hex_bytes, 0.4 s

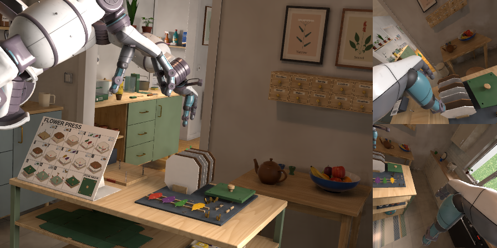R -111 155 1305, 1 100 -1, 94 -1 33, 119, tips 21 -14 152, 30 130 154, 6 130 155. L 41 355 2035, 6 99 10, -29 11 -95, 56, tips 22 -3 154, 21 -103 155, 8 -55 93. Base. Camera 687, 2 18 98, 100 -8 0

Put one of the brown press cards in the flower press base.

80080080080080080000080080080080080080080080080082E731930800800800AD380176B7FE80D8AB802800800800800800800
